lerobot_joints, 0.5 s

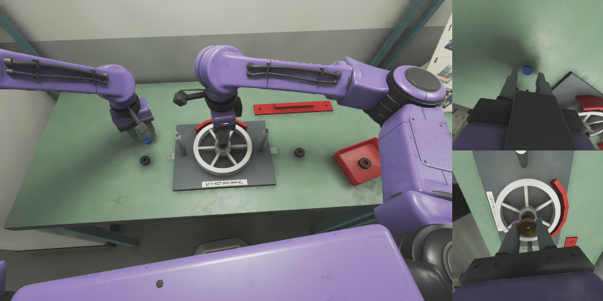R joints 87 31 96 110 -53 -116 -154, 431 -49 120, 0 0 -100, 100 2 0, 35. L joints 131 16 23 99 -27 -51 67, 514 182 43, 0 0 -100, 29 -96 0, 40. Torso joints 718. Base. Head -9 61. Camera 115 -10 596, 48 -8 -87, -16 -99 0
{"right_j1.pos": 87.0, "right_j2.pos": 31.0, "right_j3.pos": 95.6, "right_j4.pos": 109.5, "right_j5.pos": -52.6, "right_j6.pos": -116.0, "right_j7.pos": -154.1, "right_grip.pos": 37, "left_j1.pos": 130.8, "left_j2.pos": 15.7, "left_j3.pos": 22.7, "left_j4.pos": 98.9, "left_j5.pos": -27.4, "left_j6.pos": -51.2, "left_j7.pos": 66.5, "left_grip.pos": 43, "t1.pos": 718.1, "forward.pos": 0.0, "left.pos": 0.0, "turn_left.pos": 0.0, "pan.pos": -9.1, "tilt.pos": 61.0}

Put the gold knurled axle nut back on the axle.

{"right_j1.pos": 82.9, "right_j2.pos": 31.1, "right_j3.pos": 95.5, "right_j4.pos": 109.5, "right_j5.pos": -57.3, "right_j6.pos": -114.7, "right_j7.pos": -154.2, "right_grip.pos": 0, "left_j1.pos": 130.7, "left_j2.pos": 15.6, "left_j3.pos": 22.7, "left_j4.pos": 98.9, "left_j5.pos": -27.5, "left_j6.pos": -51.0, "left_j7.pos": 66.5, "left_grip.pos": 43, "t1.pos": 719.5, "forward.pos": 0.0, "left.pos": 0.0, "turn_left.pos": 0.0, "pan.pos": -9.1, "tilt.pos": 61.0}
